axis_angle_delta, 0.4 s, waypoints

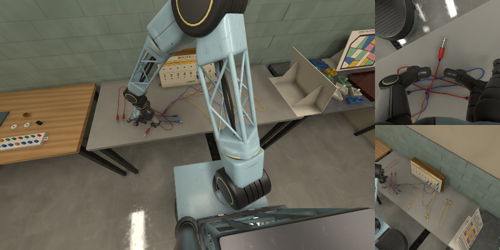R 492 370 61, 1 2 -100, 45 89 3, 26, tips 0 -26 158, 30 125 157, 0 24 160, -30 125 157. Base. Camera 8 194 781, 52 -8 -85, -14 -99 0

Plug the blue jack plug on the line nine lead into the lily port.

position: -1.2 2.0 -2.0; rotation: 0.64 -0.16 -0.75 1.9; gripper: 2.7; thumb: 0.0 0.0 0.0; index: 0.0 -0.1 0.1; middle: 0.0 0.0 0.0; ring: 0.0 0.0 0.0
base: 0.0 0.0 0.0
